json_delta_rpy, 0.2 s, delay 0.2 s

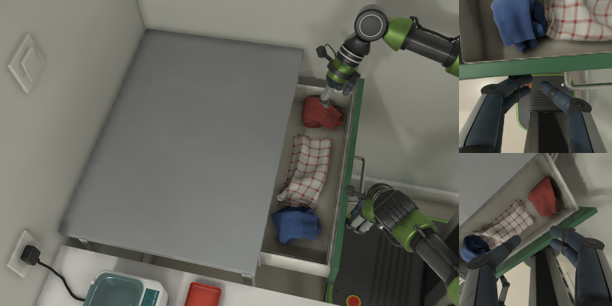R 341 -201 214, 7 -7 -100, -48 -87 3, 46, tips 0 -32 145, 12 31 147, -12 31 147. L 229 64 79, 35 2 -94, -11 -99 -6, 13, tips 0 16 146, 12 -13 146, -12 -15 147. Base. Camera 304 627 1277, 20 -48 -85, -96 -28 -7

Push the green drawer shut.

{"left": {"position": {"x": 39.3, "y": 1.6, "z": 0.0}, "rotation": {"roll": -0.8, "pitch": -0.8, "yaw": 1.4}, "grip": 0.12}}
